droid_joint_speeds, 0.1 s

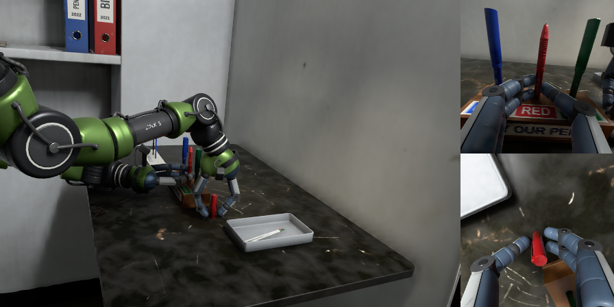R joints -33 27 71 -27 -73 -134, 595 56 778, -7 -3 -100, -98 20 6, 21, tips 0 -19 145, 12 19 147, -12 19 146. L joints 6 -16 91 106 -44 -23, 560 198 814, 100 9 0, 9 -100 -1, 4, tips 0 12 145, 12 -9 147, -12 -10 146. Torso joints 570. Base. Camera 347 -709 1161, 33 90 -29, 95 -31 9

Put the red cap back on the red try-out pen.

[0.00, 0.00, 0.00, 0.00, 0.00, 0.00, 0.88, 0.000, 0.020, 0.000, 0.000, -0.025, 0.000, 0.000, -0.020, 0.000, 0.00, 0.00, 0.00, 0.00, 0.00, 0.00, 1.00, 0.000, 0.000, 0.000, 0.000, 0.000, 0.000, 0.000, 0.000, 0.000, 0.000, 0.000, 0.000, 0.00]
